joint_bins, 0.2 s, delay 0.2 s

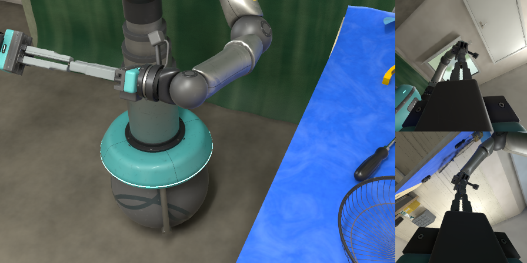R joints 56 43 -74 90 -16 45 -61, 418 43 210, -1 100 1, -76 -1 65, 6. L joints 26 35 -17 87 126 -78 75, 417 73 210, 1 -100 -1, 88 1 47, 6. Torso joints 188. Camera 1119 605 823, -68 -28 -68, -36 93 -2

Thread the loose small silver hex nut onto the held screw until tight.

141 129 109 128 148 127 203 0 126 118 141 127 116 118 46 1 128
